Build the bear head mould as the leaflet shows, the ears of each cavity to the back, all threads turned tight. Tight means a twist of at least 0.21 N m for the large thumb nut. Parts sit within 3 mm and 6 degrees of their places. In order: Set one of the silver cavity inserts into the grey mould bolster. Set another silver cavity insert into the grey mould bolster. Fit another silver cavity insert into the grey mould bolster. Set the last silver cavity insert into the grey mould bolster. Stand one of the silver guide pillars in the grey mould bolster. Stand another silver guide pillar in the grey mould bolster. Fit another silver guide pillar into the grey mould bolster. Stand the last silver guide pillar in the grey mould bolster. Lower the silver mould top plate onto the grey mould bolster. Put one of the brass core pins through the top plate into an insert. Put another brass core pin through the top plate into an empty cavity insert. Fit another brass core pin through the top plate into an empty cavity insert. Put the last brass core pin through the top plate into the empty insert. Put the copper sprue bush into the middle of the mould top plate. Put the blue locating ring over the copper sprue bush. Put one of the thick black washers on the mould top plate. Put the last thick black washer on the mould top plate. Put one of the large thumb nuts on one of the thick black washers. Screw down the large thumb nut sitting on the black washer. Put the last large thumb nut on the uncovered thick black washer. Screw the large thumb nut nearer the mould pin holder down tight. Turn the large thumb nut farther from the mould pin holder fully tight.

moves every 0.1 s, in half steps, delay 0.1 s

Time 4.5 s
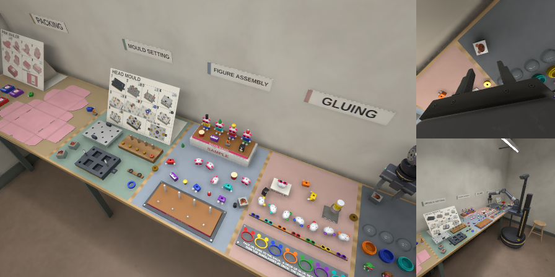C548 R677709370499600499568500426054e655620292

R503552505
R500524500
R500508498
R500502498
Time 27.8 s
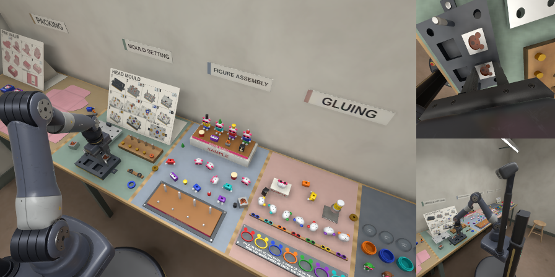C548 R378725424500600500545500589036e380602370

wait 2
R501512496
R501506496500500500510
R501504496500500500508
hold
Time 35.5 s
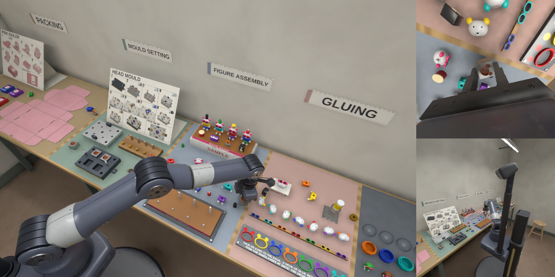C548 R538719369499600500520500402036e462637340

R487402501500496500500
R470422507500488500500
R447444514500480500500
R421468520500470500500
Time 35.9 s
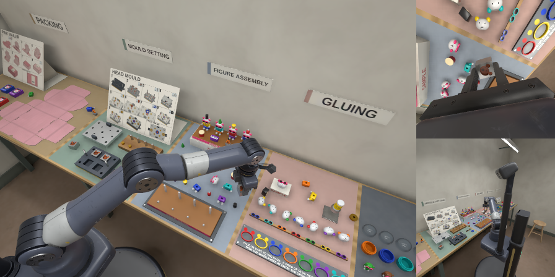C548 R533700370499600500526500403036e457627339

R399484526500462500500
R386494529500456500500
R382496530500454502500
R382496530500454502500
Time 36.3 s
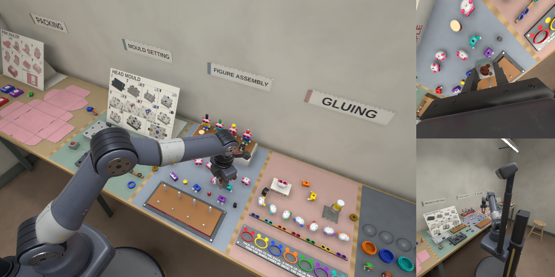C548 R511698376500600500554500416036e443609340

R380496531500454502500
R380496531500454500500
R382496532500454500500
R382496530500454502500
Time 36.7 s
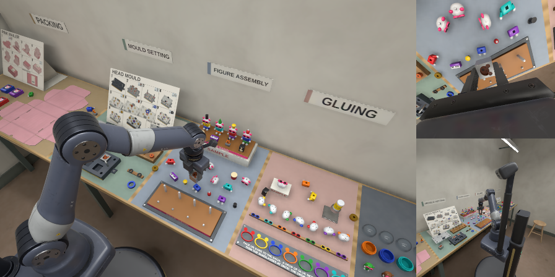C548 R485698383500600500580500439036e428597341

R384496530500454502500
R382496532502452500500
R384498532502454500500
R384498530500454502500
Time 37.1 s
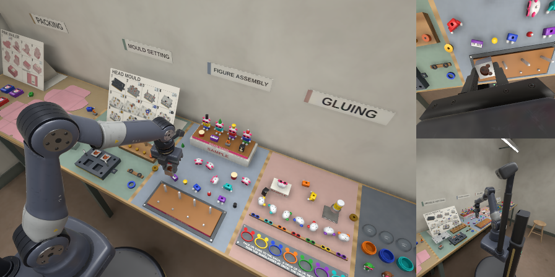C548 R459698390500600500596500472036e413590341

R384496530500454502500
R382496532500454502500
R382498532500454500500
R384498532502454500500
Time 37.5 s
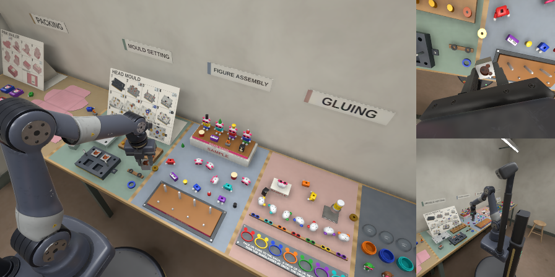C548 R433698397500600499600500507036e402587340

R383496534501454502500
R383496534500454502500
R384498532500454502500
R384498532500454502500
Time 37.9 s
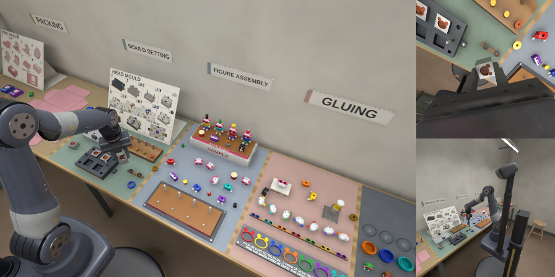C548 R407698404500600499591500541036e392586341

R385498534500454500500
R383504534502452500500
R384514532501454502500
R388538531500456502500
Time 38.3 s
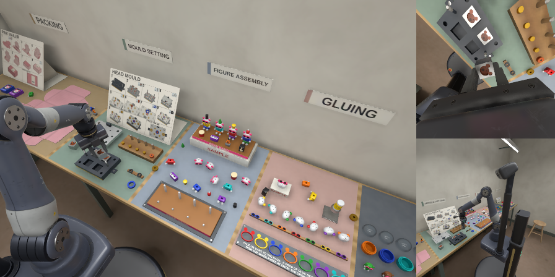C548 R381699411500600500571500571036e383587345

R398562531500460502500
R422574525501470502500
R445574516502478500500
R471552510500488500500
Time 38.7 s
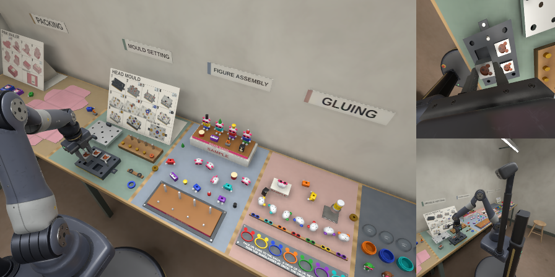C548 R361713417500600500549500587036e374593357

R489528504
hold
R500500500
hold
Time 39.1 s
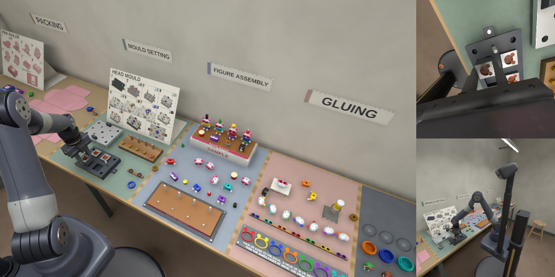C548 R358719418500600499546501589036e370598363

hold
hold
hold
R505498497
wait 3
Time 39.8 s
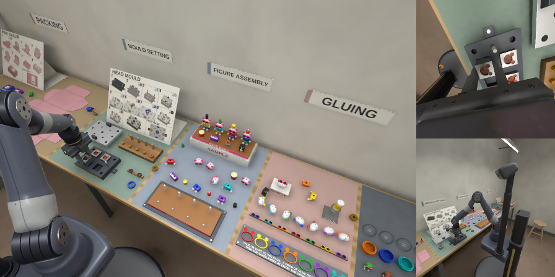C548 R358719418500600499546501589036e371598363

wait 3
R500502498
R500506498
R500508498500500498500
R502510499
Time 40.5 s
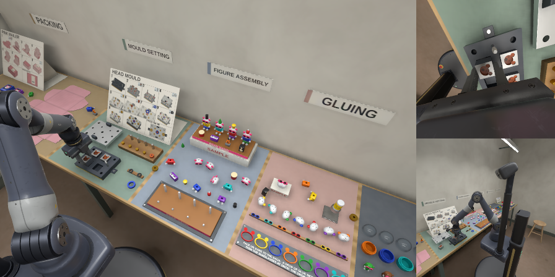C548 R358720418500600499546501589036e370598364

R502512499
R503514497
R501518496
R501522496
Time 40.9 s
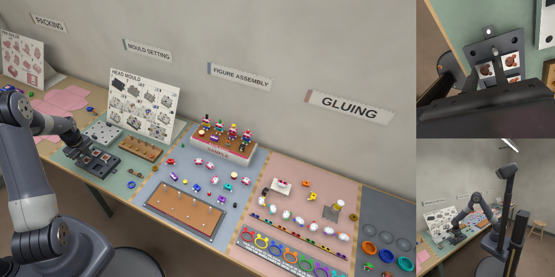C548 R358723418501600500546500589036e370599365

R501526496
R503528497
R503524497
hold
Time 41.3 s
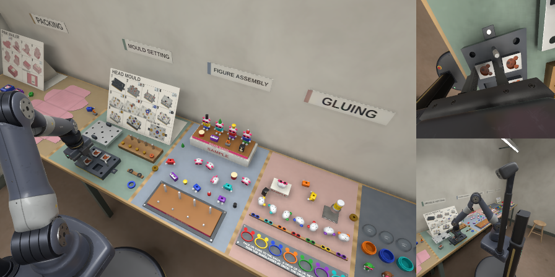C548 R358725418500600500546500589036e370600367

hold
R503512497
R503506497498500500510
R503504497498500500508
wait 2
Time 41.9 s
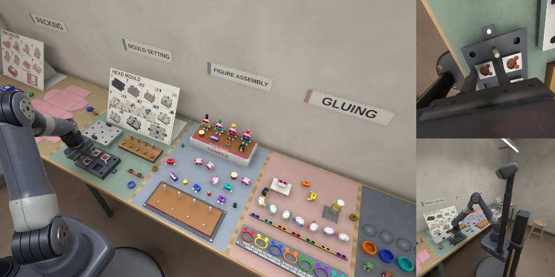C548 R358725418500600499546500589044e370601367

R500498498
R500488498
R500472500502504500500
R492448508502518500500
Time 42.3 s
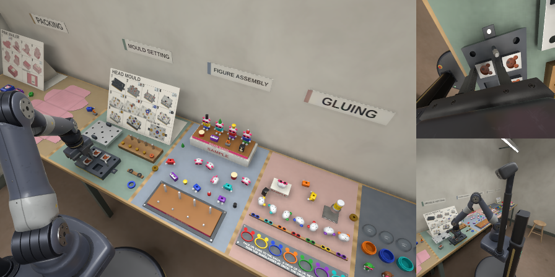C548 R358723418501600499546500589044e370600366

R481434518500536500500
R463446536500556500500
R446470553500572500510
R435490567500578500500
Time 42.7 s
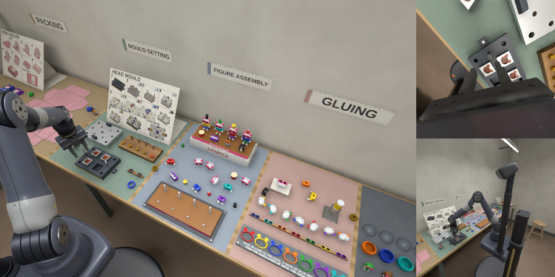C548 R352712424500600500573500569044e369597362

R427498575502578500500
R425504575502580500500
R431510568501580502500
R449532552501570502500
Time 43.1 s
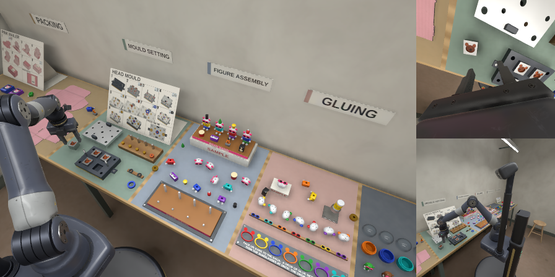C548 R336712440501600499599499516054e361607372

R465550537501560502500
R479548520502540500500
R492530506502520500500
R498514500
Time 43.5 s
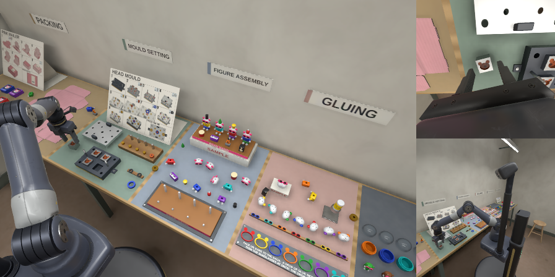C548 R329721447500600499598500478054e355619380

hold
hold
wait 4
R502504499
R500512498
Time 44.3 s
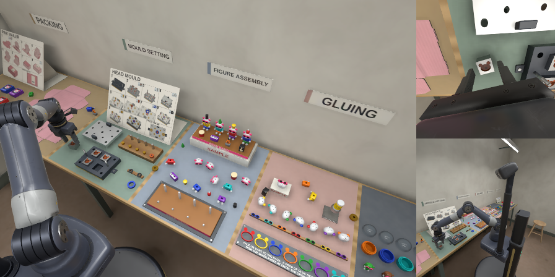C548 R329722447500600500597500476054e355620380

R501516496
R501514496
R500510498
R500508500
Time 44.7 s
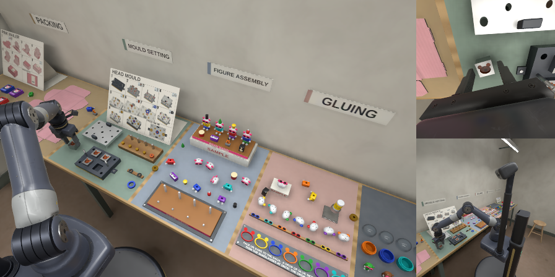C548 R329725447500600500597500476054e355621381

hold
hold
R503498497500500500460
R503498497500500500460
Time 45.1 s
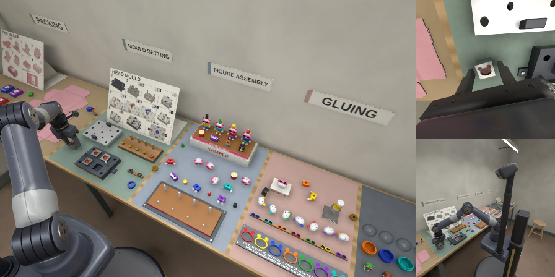C548 R329727447500600500597500476054e354622382

R500498498500500500460
R500498498500500500460
hold
hold
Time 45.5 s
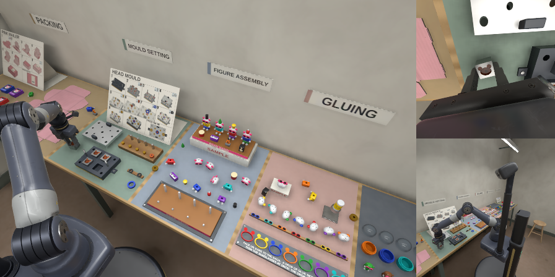C548 R329727447500600500597500476036e354622381

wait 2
R503488497
R508470492500502500500
R523438481500504500500
R541412465500506500500
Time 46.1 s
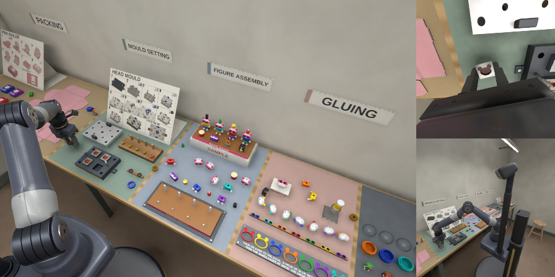C548 R330723446500600499597500475036e355620380

R565412443500510500500
R583430429500512500500
R595458420500514500500
R600484415500516500500
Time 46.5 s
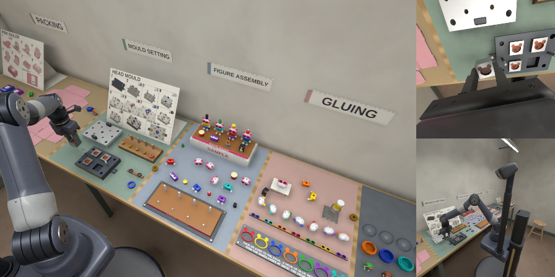C548 R345706434499600500595501468036e364603368

R596504416498516500500
R591516419498514500500
R575540434500512500500
R555558451500508500500
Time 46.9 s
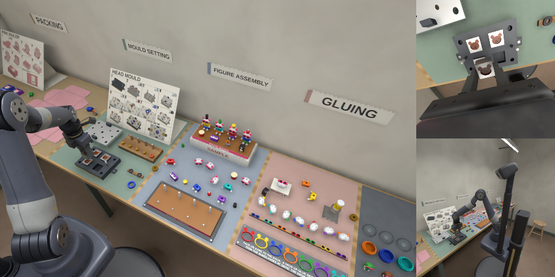C548 R365709416499600500590501457036e375593356

R531550472
R515530487500502498500
R506512493
hold
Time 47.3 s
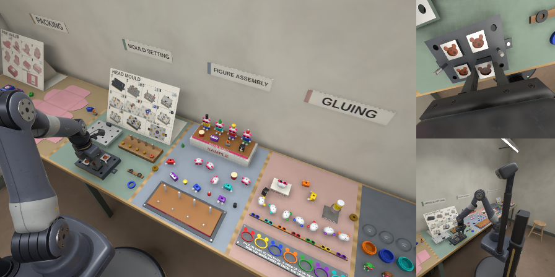C548 R371719411500600500589500455036e377594359

hold
hold
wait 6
R500502498
R500504498
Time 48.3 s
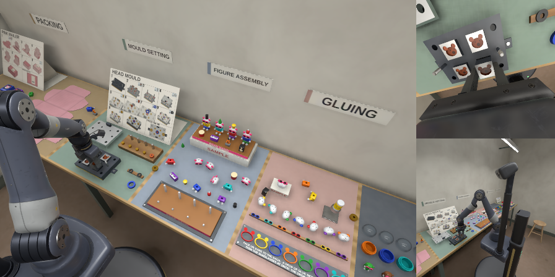C548 R371719411500600500589500455036e377594359

R500508498
R502510499
R502512499
R500514498
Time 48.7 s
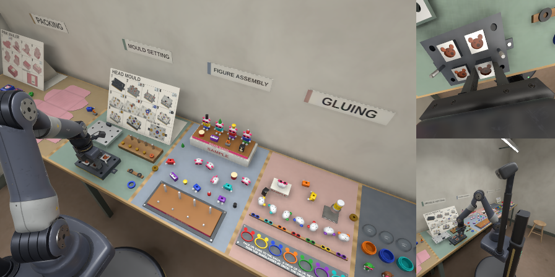C548 R371721411500600500589500455036e377595361

R500518498
R500522498
R501524496
R501526496
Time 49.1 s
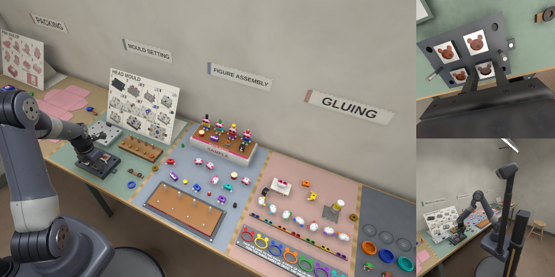C548 R371724411500600500589500455036e377596363

R501522496
hold
hold
R501510496
R501504496498500501510
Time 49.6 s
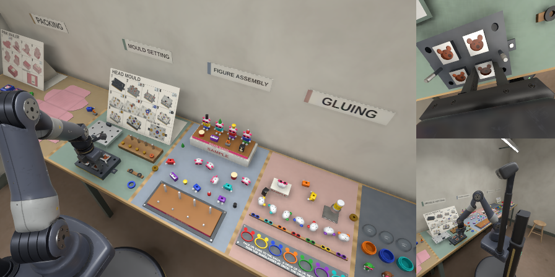C548 R371725411500600500589500455036e377597363

R501502496498500501508
hold
hold
R502496499
R502486499
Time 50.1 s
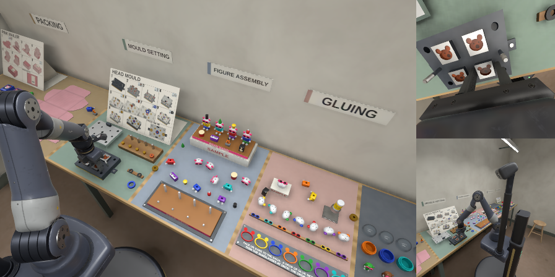C548 R371725411499600499589500455044e377597363

R500472498
R502446500
R505426505
R516438520
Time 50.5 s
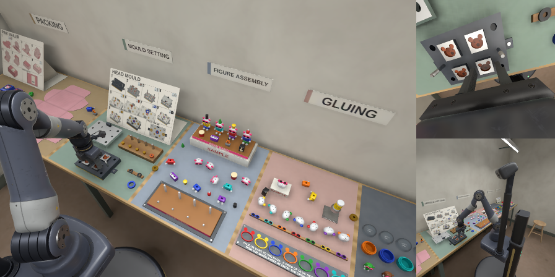C548 R371718411499600499589500455044e377594359

R529462542
R546484566
R560496586500500498486
R567500598
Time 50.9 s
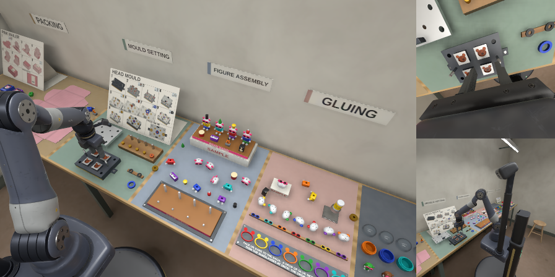C548 R377709420499600499589501455044e381593358

R570500603
R570500603
R566502596
R554512576
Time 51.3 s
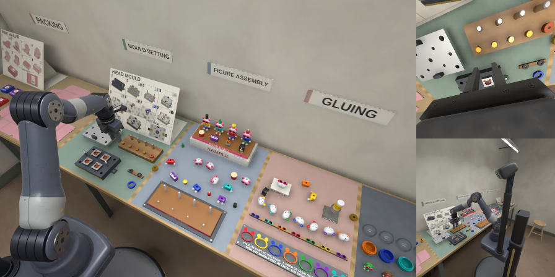C548 R392709443500600499589500455030e387604372

R540522555
R521526532
R509524512
R503514503
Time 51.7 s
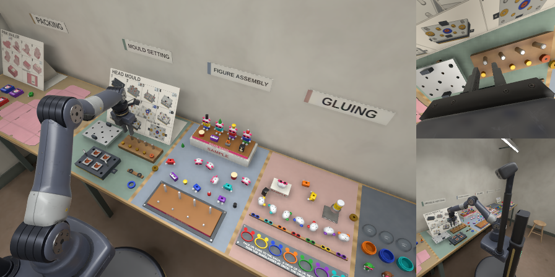C548 R401713456500600499589500455030e392615382

hold
hold
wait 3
R499498496
hold
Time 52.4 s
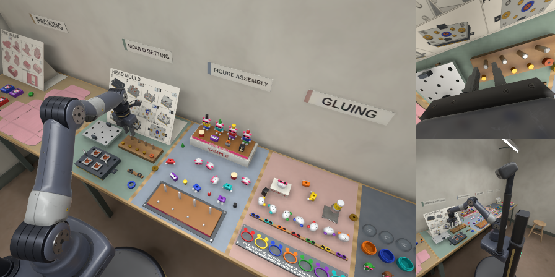C548 R402715457500600500589500455030e392617383

hold
hold
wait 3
R501510496
R501522496
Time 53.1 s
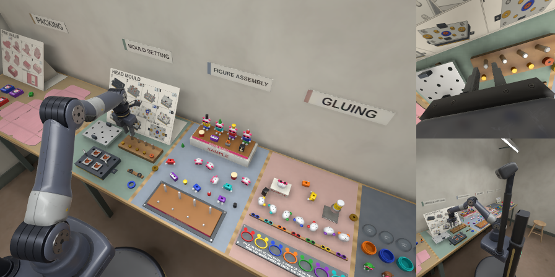C548 R402715456500600500589500455030e392617383

R501526496
R500524498
R500518498
R500510498
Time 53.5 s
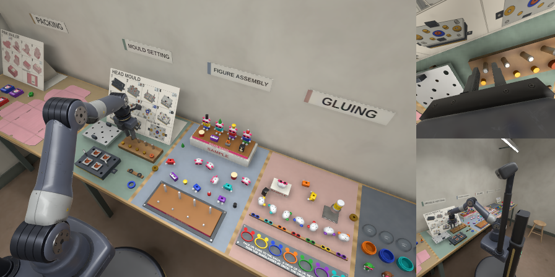C548 R402721456500600500589500455030e392619384

hold
hold
R500498498500500502470
hold
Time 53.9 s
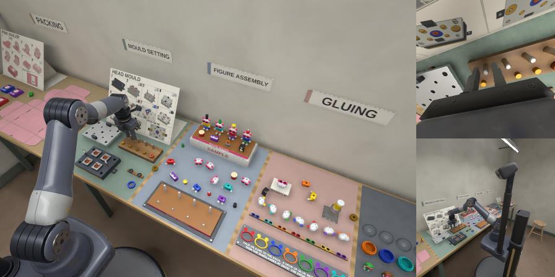C548 R402722456500600500589500455030e392620385

hold
hold
hold
hold
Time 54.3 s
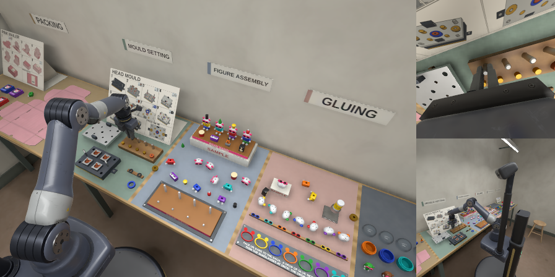C548 R402722456499600499589501455011e392620385

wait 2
R501488496
R501472496
R497450495
R492438492
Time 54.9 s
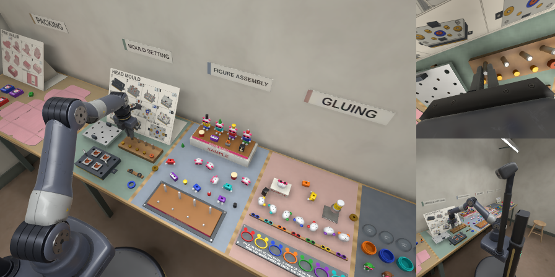C548 R402718456499600499589501455011e392618384

R476446480
R458468468
R435484454
R417494441
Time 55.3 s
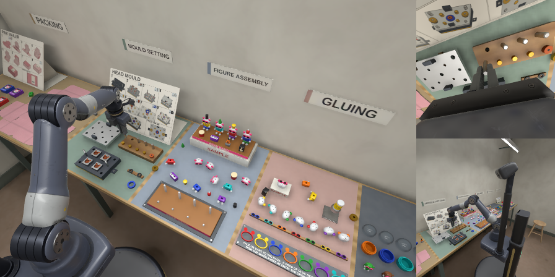C548 R394709451499600500589501455011e389611379

R407498433
R404498430
R402496428
R404496428
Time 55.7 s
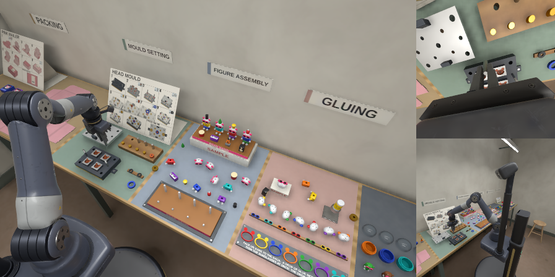C548 R374709437500600500589500455011e380602370

R405498430
R412500438
R430510449
R450520461
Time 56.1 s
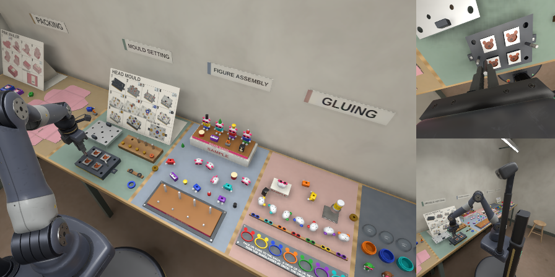C548 R353709423500600499589500455011e370596361

R473524477
R488522491
R497512495
R500502498
